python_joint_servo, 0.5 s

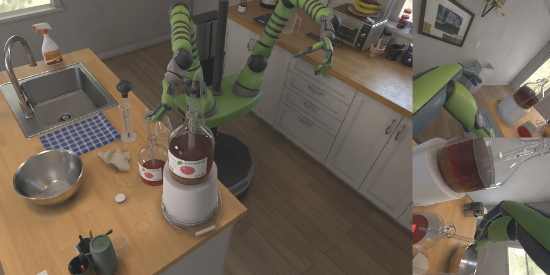R joints 49 -21 17 108 -57 42 3, 347 -667 333, -30 -62 -72, 90 -44 0, 7, tips 15 28 147, 23 50 143, 6 50 145. L joints -32 3 -11 97 40 41 3, 531 -2 441, -16 -85 -50, -98 20 -3, 118, tips 15 27 141, 23 -110 144, 6 -110 144. Torso joints 393. Camera 1195 -1095 1125, -55 47 -69, 61 79 5
right.servo_j([0.861, -0.360, 0.300, 1.884, -1.001, 0.741, 0.059])
right.gripper.move(0.007)
right.move_thumb(0.015, 0.028, 0.147)
right.move_index(0.023, 0.050, 0.143)
right.move_middle(0.006, 0.050, 0.145)
left.servo_j([-0.558, 0.045, -0.199, 1.695, 0.692, 0.723, 0.057])
left.gripper.move(0.118)
left.move_thumb(0.015, 0.027, 0.141)
left.move_index(0.023, -0.110, 0.144)
left.move_middle(0.006, -0.110, 0.144)
torso.move(0.393)

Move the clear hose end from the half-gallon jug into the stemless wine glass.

right.servo_j([0.763, -0.324, 0.305, 1.486, -0.840, 1.053, -0.245])
right.gripper.move(0.000)
right.move_thumb(0.015, 0.034, 0.147)
right.move_index(0.022, 0.049, 0.143)
right.move_middle(0.006, 0.045, 0.143)
